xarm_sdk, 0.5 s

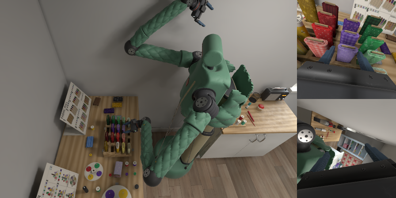R 113 -289 966, -82 -23 -52, -30 -60 74, 110. L 614 163 112, 86 13 -50, 15 -99 0, 70. Base. Camera 485 950 1462, -3 -65 -76, -99 -7 10
right.set_servo_cartesian([112.7, -288.6, 965.5, 125.1, 25.3, -57.9])
right.set_gripper_position(850)
left.set_servo_cartesian([613.9, 162.5, 111.7, 180.0, -60.2, 8.8])
left.set_gripper_position(539)
base.move(0.0, 0.0, 0.0)

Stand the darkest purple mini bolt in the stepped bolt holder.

right.set_servo_cartesian([113.2, -288.5, 965.7, 125.1, 25.3, -57.9])
left.set_servo_cartesian([608.8, 160.8, 130.2, 179.8, -60.2, 8.9])
